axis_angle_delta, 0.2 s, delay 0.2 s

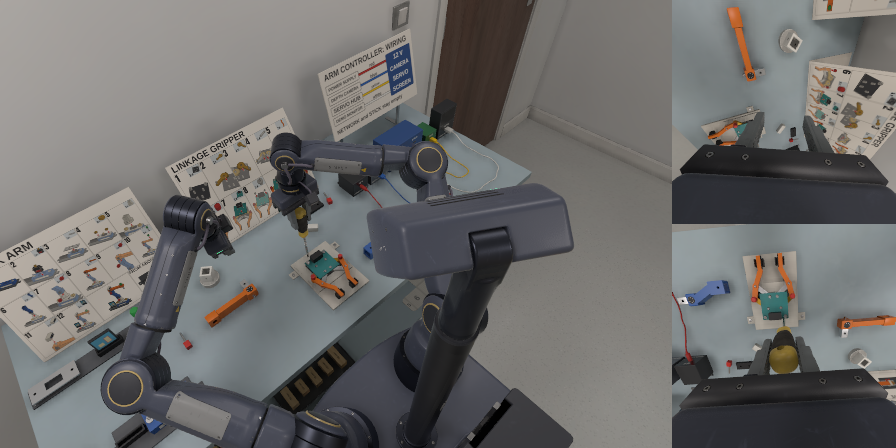R 498 -115 219, -3 0 -100, 0 100 0, 33. L 551 77 255, 34 -27 -90, 91 -16 39, 55. Base. Camera -112 228 1007, 52 -39 -76, -66 -75 -6

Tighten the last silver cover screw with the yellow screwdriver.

right position: 0.0 0.5 -1.5; rotation: 0.00 0.01 1.00 5.5; gripper: 0.0
left position: 0.0 0.0 0.0
